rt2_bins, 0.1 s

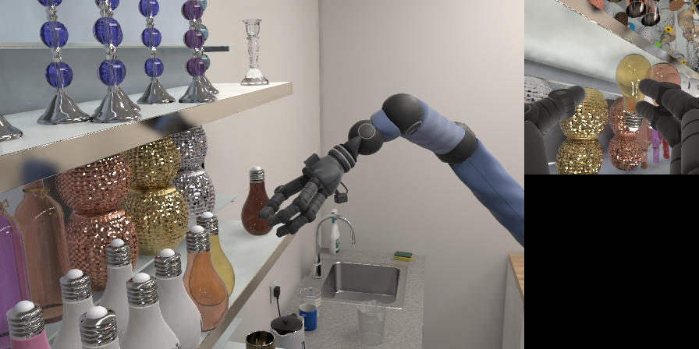R 826 277 139, 67 47 -58, -58 82 0, 63, tips 0 -44 176, 15 42 178, -15 42 178. Camera 514 1316 480, 30 -93 -22, -95 -30 -4

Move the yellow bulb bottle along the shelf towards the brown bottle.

0 127 139 128 128 128 129 148 128 128 128 128 128 128 128 128 128
